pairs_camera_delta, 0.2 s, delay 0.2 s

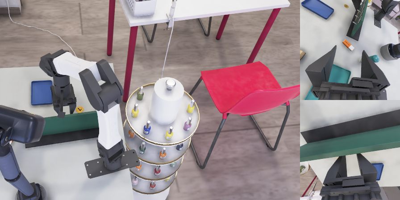R -316 64 1387, -9 68 73, -96 14 -25, 31. L -573 92 1278, 72 20 67, 42 65 -64, 75. Camera 2046, 13 -59 -80

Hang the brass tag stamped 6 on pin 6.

R: position x=-3 y=-8 z=+5 rotation rx=+0.2 ry=-0.2 rz=+0.3 grip=-3 | L: position x=+0 y=+0 z=+0
